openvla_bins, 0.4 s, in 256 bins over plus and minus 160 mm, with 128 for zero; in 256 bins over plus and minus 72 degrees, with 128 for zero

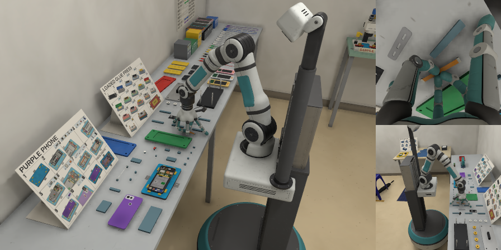R -5 35 1758, -1 82 57, -53 48 -70, 6, tips 0 -10 132, 104 -34 137, 7 9 132, -7 9 132, -104 -33 137. Base. Camera 1033, 1 -82 -57

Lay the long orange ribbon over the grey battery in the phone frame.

123 120 98 128 118 121 6 128 128 128 128 128 128 128 128 128 128 128 128 128 128 128 128 128 128
